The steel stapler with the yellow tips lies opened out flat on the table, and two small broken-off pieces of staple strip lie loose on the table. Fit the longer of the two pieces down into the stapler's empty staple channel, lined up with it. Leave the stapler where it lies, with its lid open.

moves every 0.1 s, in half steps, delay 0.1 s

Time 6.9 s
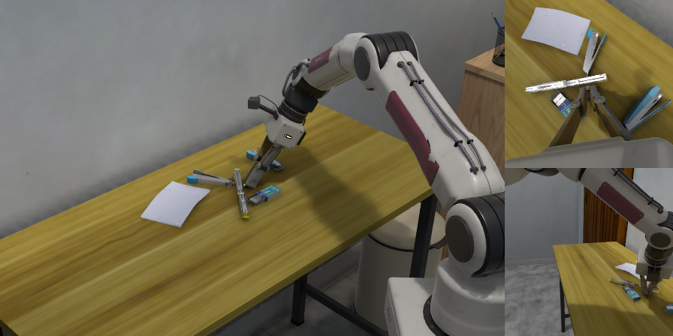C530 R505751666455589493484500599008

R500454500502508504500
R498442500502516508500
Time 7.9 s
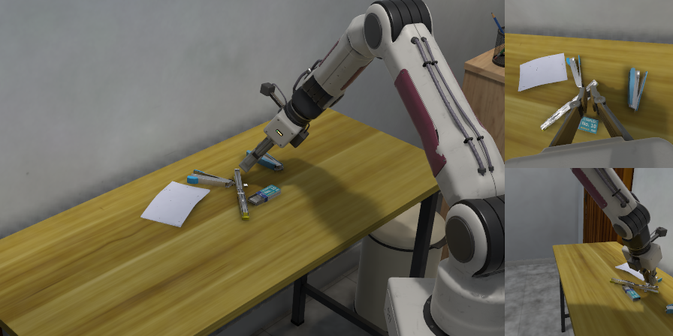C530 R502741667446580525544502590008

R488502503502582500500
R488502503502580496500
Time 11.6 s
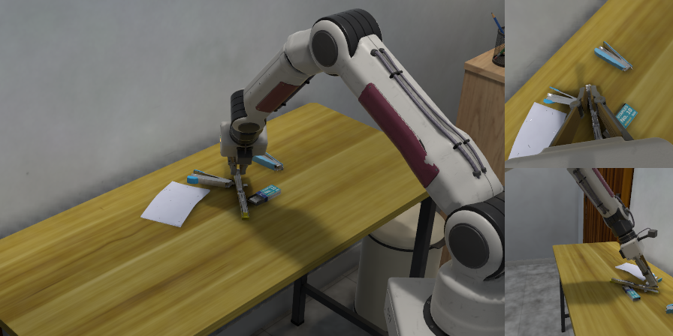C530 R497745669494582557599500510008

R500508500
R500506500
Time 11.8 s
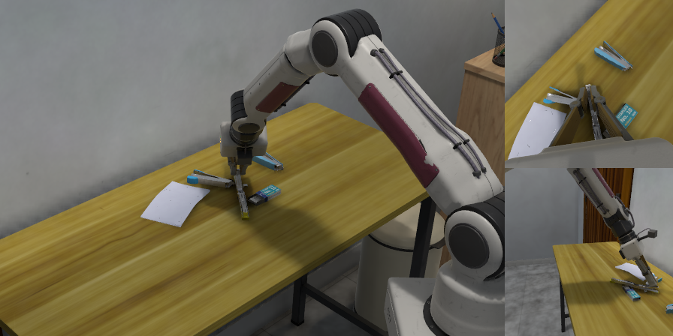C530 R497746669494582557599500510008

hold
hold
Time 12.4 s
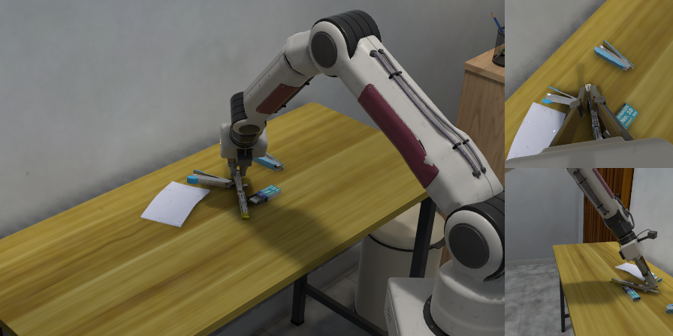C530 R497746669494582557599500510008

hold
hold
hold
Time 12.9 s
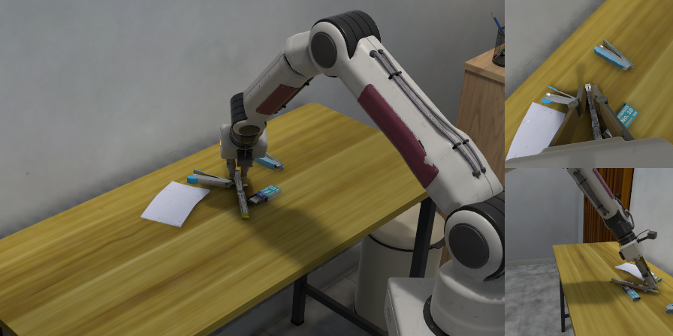C530 R497747669494582557599500510015

R500496500
R500490500
R500480500
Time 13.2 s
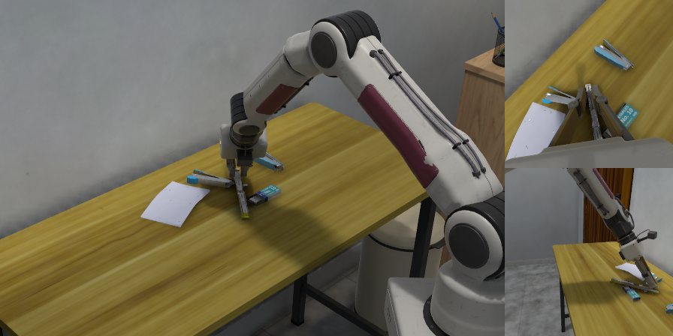C530 R497746669494582557599500510015

R500468500502500502500
R504452492502500502516
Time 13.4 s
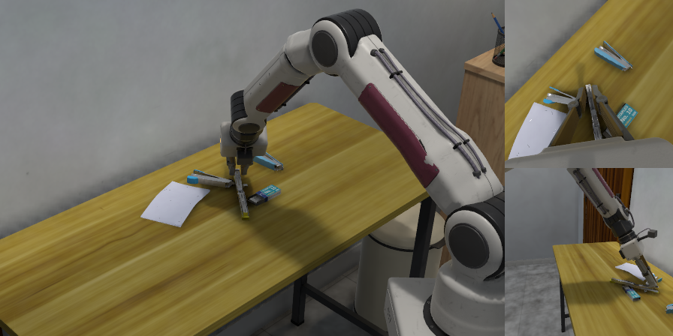C530 R497745669494582557599500510015

R511436482502500502500
R521422467502500502539
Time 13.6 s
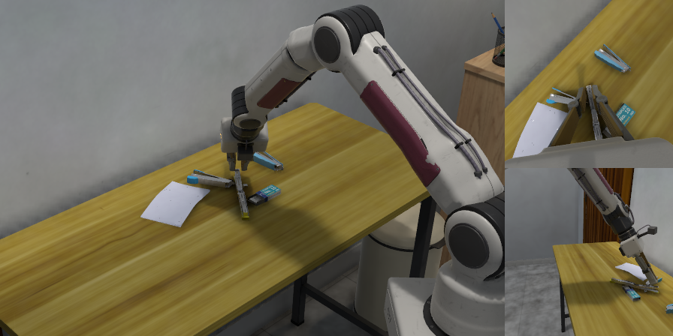C530 R497741668493581558599501510015

R530414455
R534416449500500500540
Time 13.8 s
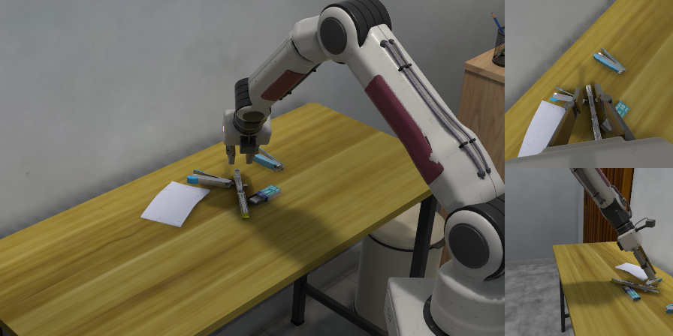C530 R498735666493581558599501511040

R534422449500500500518
R528438457
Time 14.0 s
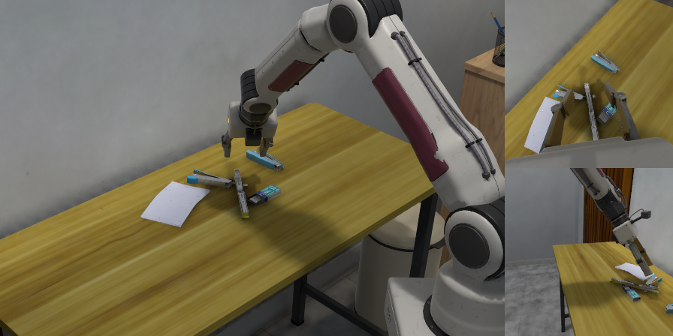C530 R501728662492581559599501511071

R521456467500500500500
R513474479
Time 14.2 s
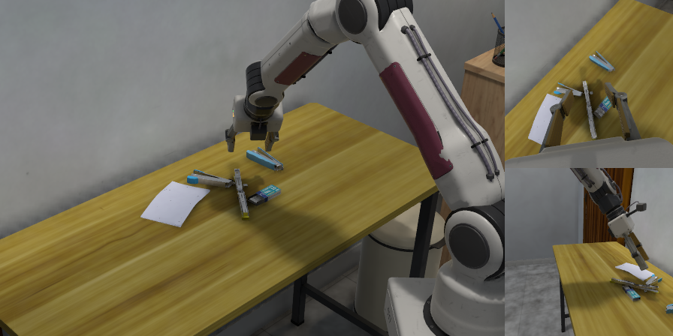C530 R503723658492581559599502511071

hold
R504494496
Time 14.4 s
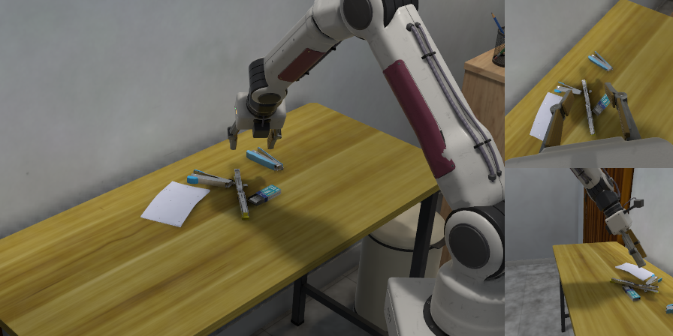C530 R504721657492580559599502511071

hold
hold
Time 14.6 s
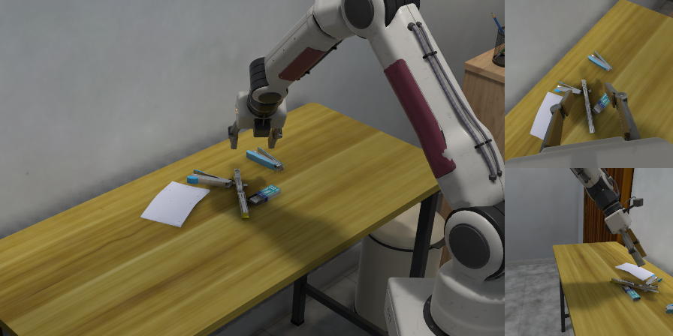C530 R504721656492581559599502511071

hold
hold
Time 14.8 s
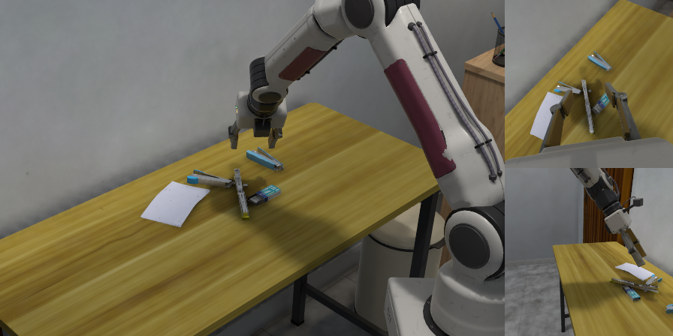C530 R504721656492581559599502511071

hold
hold
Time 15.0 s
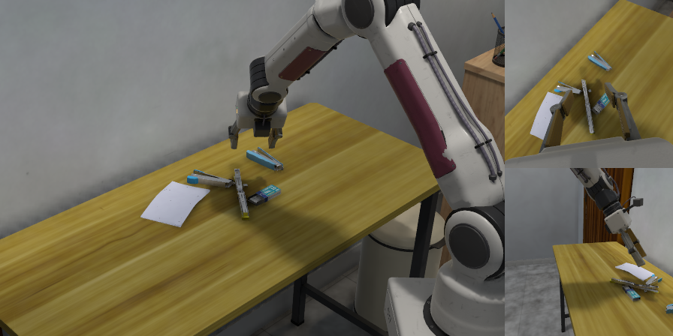C530 R504721656492581559599502511071

hold
hold
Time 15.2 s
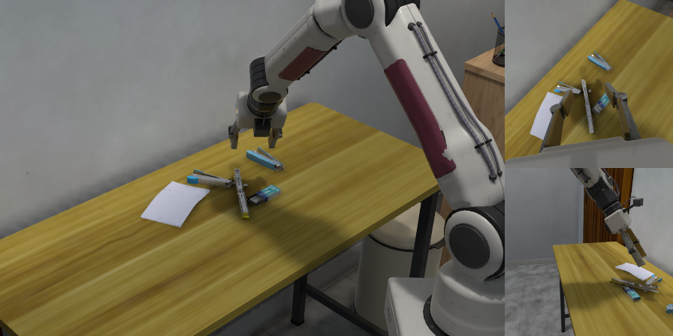C530 R504721656492581559599502511071

hold
hold
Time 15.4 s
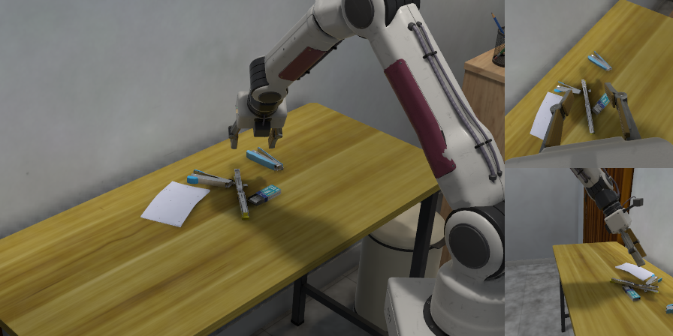C530 R504721656492581559599502511071

done
